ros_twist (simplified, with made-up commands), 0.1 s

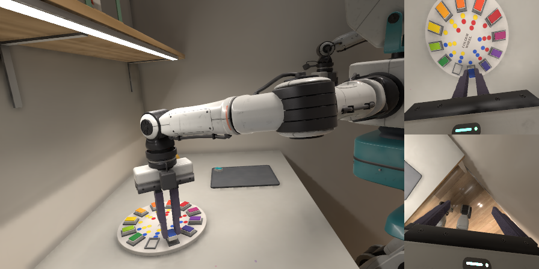R 407 -170 997, 0 0 -100, 0 -100 0, 128. L 248 676 822, 0 0 -100, -15 -99 0, 19. Camera -257 863 1165, 84 -49 -21, -52 -85 -8

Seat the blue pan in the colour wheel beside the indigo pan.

right_twist: {linear: {x: 0.000, y: 0.000, z: 0.000}, angular: {x: 0.00, y: 0.00, z: 0.00}}
right_gripper: {position: 0.128}
left_twist: {linear: {x: -0.003, y: 0.000, z: -0.032}, angular: {x: 0.00, y: 0.00, z: 0.00}}
left_gripper: {position: 0.013}
